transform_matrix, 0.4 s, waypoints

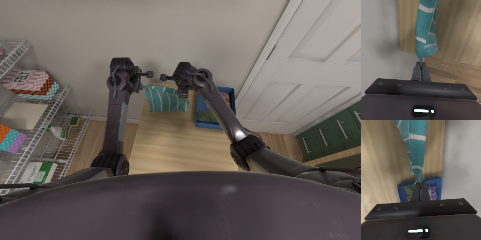R 609 -41 1012, 37 -5 -93, 92 -13 37, 2. L 640 182 1023, 37 -6 -93, -92 13 -37, 2. Base. Camera 124 -2 1589, 49 -2 -87, -4 -100 0
right matrix: 0.138 0.919 0.369 0.609 0.990 -0.128 -0.052 -0.041 0.000 0.373 -0.928 1.012; gripper: 0.002
left matrix: -0.143 -0.919 0.367 0.640 -0.990 0.131 -0.058 0.182 0.005 -0.372 -0.928 1.023; gripper: 0.002
base: 0.000 0.000 0.000

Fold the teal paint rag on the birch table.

right matrix: 0.137 0.930 0.342 0.577 0.991 -0.127 -0.051 -0.037 -0.003 0.346 -0.938 0.989; gripper: 0.000
left matrix: -0.143 -0.930 0.339 0.604 -0.990 0.134 -0.051 0.187 0.002 -0.343 -0.939 0.998; gripper: 0.000
